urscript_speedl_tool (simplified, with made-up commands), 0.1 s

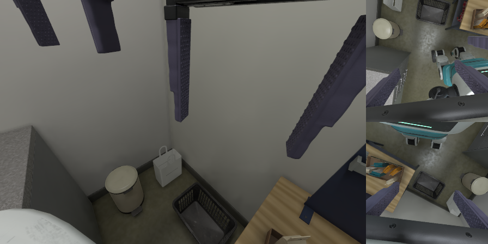R 59 101 141, 0 100 0, -87 0 49, 128. L -144 12 207, 0 100 0, 87 0 -49, 128. Base. Head 29 35. Camera 637, 0 57 82, 100 0 0

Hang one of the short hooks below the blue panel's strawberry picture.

right: speedl(in_tool([0.000, 0.000, 0.000, 0.00, 0.00, 0.00]), a=5)
right: rq_move(0)
left: speedl(in_tool([0.000, 0.000, 0.000, 0.00, 0.00, 0.00]), a=5)
left: rq_move(0)
set_base([0.010, 0.003, -0.54])
set_head([0.00, 0.00])
